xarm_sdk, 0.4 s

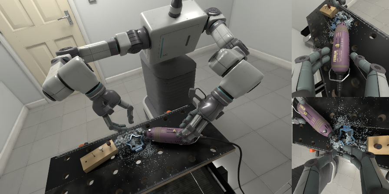R 615 -445 68, 21 33 -92, 22 -93 -28, 14, tips 0 -16 145, 12 15 147, -12 15 147. L 718 -276 47, -10 -73 -68, -78 48 -40, 52, tips 0 34 145, 12 -35 146, -12 -35 146. Camera 988 -438 466, -76 17 -63, 34 93 -16
right.set_servo_cartesian([615.3, -445.1, 67.7, -162.8, -15.3, 8.5])
right.set_gripper_position(94)
right.move_thumb(0.0, -16.3, 145.2)
right.move_index(11.5, 14.7, 146.5)
right.move_middle(-11.5, 14.7, 146.5)
left.set_servo_cartesian([718.1, -276.2, 47.1, -149.5, -38.0, -141.8])
left.set_gripper_position(349)
left.move_thumb(0.0, 34.0, 144.7)
left.move_index(11.5, -34.9, 146.0)
left.move_middle(-11.5, -34.9, 146.0)

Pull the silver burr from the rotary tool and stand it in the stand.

right.set_servo_cartesian([615.7, -445.6, 68.1, -162.8, -15.3, 8.5])
right.set_gripper_position(97)
right.move_index(11.5, 14.8, 147.0)
right.move_middle(-11.5, 14.8, 147.0)
left.set_servo_cartesian([716.6, -284.1, 34.8, -149.5, -38.0, -141.7])
left.set_gripper_position(423)
left.move_thumb(0.0, 41.0, 145.9)
left.move_index(11.5, -39.3, 147.0)
left.move_middle(-11.5, -39.3, 147.0)
